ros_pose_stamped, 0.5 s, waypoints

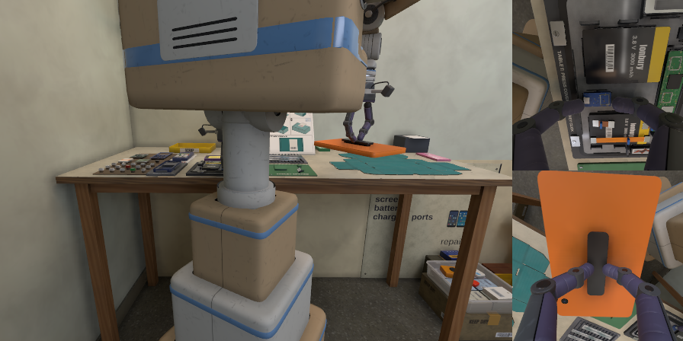R 333 -166 939, 0 0 -100, -87 50 0, 10, tips 0 -13 144, 0 14 145. L 241 233 815, 0 0 -100, 86 51 0, 32, tips 0 25 130, 0 -23 130. Base. Camera -453 -287 1029, 84 48 -25, 50 -87 1
right_pose: {position: {x: 0.3330, y: -0.1655, z: 0.9386}, orientation: {x: -0.500, y: 0.866, z: 0.000, w: 0.001}}
right_gripper: {position: 0.0099}
right_thumb: {thumb_x: 0.0000, thumb_y: -0.0127, thumb_z: 0.1436}
right_index: {index_x: 0.0000, index_y: 0.0138, index_z: 0.1449}
left_pose: {position: {x: 0.2408, y: 0.2325, z: 0.8150}, orientation: {x: -0.495, y: -0.869, z: 0.000, w: 0.001}}
left_gripper: {position: 0.0319}
left_thumb: {thumb_x: 0.0000, thumb_y: 0.0252, thumb_z: 0.1303}
left_index: {index_x: 0.0000, index_y: -0.0233, index_z: 0.1298}
base: {forward: 0.0000, left: 0.0000, turn_left: 0.000}

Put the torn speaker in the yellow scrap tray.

right_pose: {position: {x: 0.3330, y: -0.1656, z: 0.9388}, orientation: {x: -0.500, y: 0.866, z: -0.001, w: 0.002}}
right_gripper: {position: 0.0000}
right_thumb: {thumb_x: 0.0000, thumb_y: 0.0229, thumb_z: 0.1188}
right_index: {index_x: 0.0000, index_y: -0.0348, index_z: 0.1032}
left_pose: {position: {x: 0.2404, y: 0.2329, z: 0.8214}, orientation: {x: -0.499, y: -0.867, z: 0.000, w: 0.001}}
left_gripper: {position: 0.0347}
left_thumb: {thumb_x: 0.0000, thumb_y: 0.0255, thumb_z: 0.1301}
left_index: {index_x: 0.0000, index_y: -0.0249, index_z: 0.1304}
base: {forward: 0.0000, left: 0.0001, turn_left: 0.000}
